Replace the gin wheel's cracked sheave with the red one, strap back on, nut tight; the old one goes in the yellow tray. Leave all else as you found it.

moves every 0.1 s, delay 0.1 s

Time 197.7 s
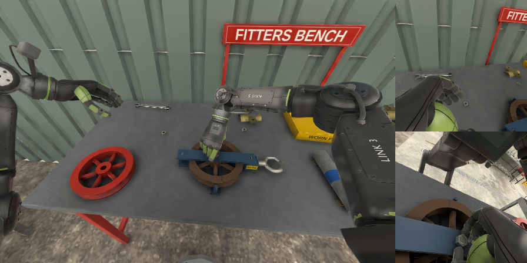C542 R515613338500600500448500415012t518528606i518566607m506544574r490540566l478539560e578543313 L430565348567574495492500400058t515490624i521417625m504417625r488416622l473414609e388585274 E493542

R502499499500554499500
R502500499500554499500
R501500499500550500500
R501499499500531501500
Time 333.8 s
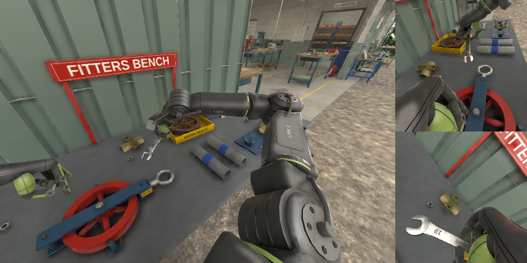C534 R460589371498598520418487555007t517531608i518561607m507545563r490543556l478542551e558547344 L410589306545588487472500404000t521456580i517453624m506456575r490460566l478461560e392577222 E449534

E501501
E516508
E544521
E579537
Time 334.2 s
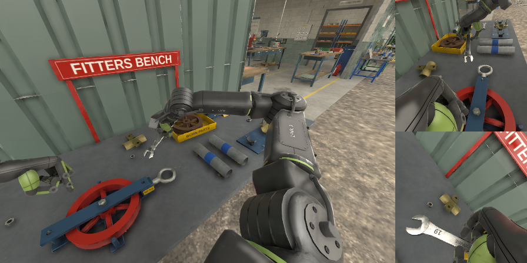C535 R465589372499598520419487558007t517531608i518561607m507545563r490543556l478542551e562547343 L413588309545588485469500405000t521456580i517453624m506456575r490460566l478461560e392577226 E450535

E606550
E619556
E613554
E590543
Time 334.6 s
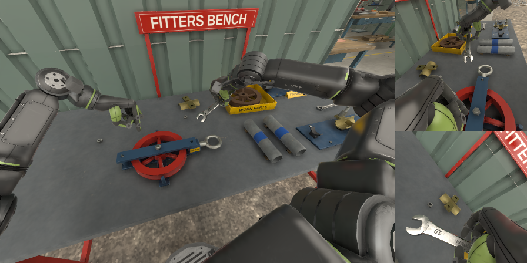C548 R537583373509598518456487589007t517531608i518561607m507545563r490543556l478542551e609541300 L462583342533588466427500431000t521456580i517453624m506456575r490460566l478461560e404572278 E479548

E555526
hold
hold
hold
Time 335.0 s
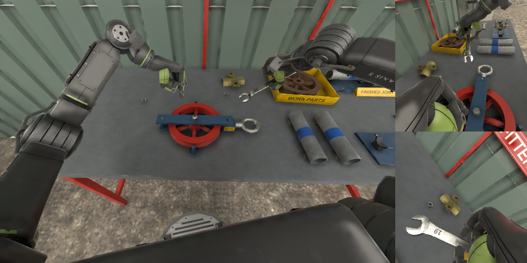C553 R563582364512598516474487596007t517531608i518561607m507545563r490543556l478542551e621540280 L484581347526588460416500446000t521456580i517453624m506456575r490460566l478461560e415570296 E489553

hold
hold
hold
R490501497 L500506498
R482504495t501512493i502493497 L500513497
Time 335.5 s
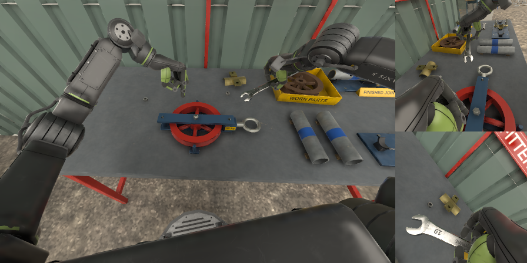C553 R564582364512598516474487596007t517531608i518561607m507545563r490543556l478542551e621540279 L485582347526588460416500446000t521456580i517453624m506456575r490460566l478461560e415570296 E490553

R477506494 L500518497
R476507493 L500519498
R476507494t502510495i501491495 L500518497
R477508494t501502501i500497500 L500516497
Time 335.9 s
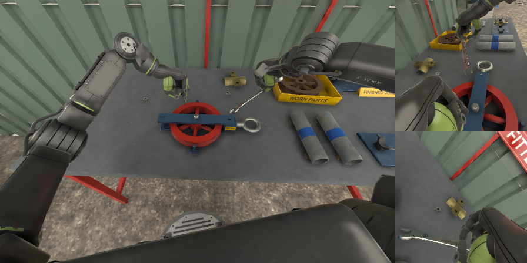C553 R553585361512598516474487596000t518541601i520554604m507545563r490543556l478542551e617537285 L485591347526588460416500446000t521456580i517453624m506456575r490460566l478461560e415576295 E490553

R478507494500500499500t500493505i499505504m500499508r500498507l501498507 L500509498
R485504495i498506503
Rm500499507
Rm500500506r500500502
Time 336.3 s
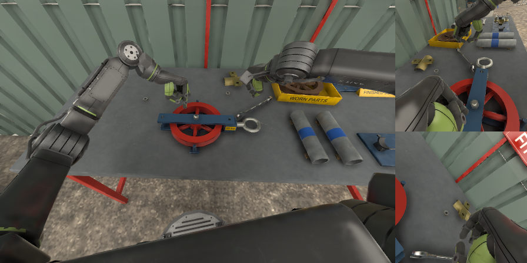C553 R547588360513598516474487596001t518535606i518559607m507544570r490541562l479540557e614536289 L485593346526588460416500446000t521456580i517453624m506456575r490460566l478461560e415577294 E490553

R500499499t500497500i500502500m500499504r500500502l500500502
R501502500500499501500t498486500i498514500m499500502r500500502
R503505502499497502500t497478506i497522506m499500501r500500502
R506508504499495502500t496482506i497518505r500500502l500499501
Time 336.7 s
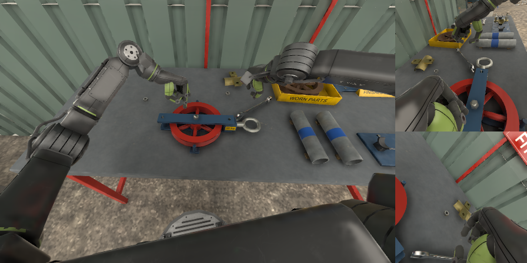C553 R547589360512598516473487595013t517527607i517567608m506543574r490541564l479540559e614537289 L485593346526588460416500446000t521456580i517453624m506456575r490460566l478461560e415577294 E490553

R506510505499494503500t499489504i499510504
R506510504499495503500
R506509504499495503500
R506509504499495503500t500499500
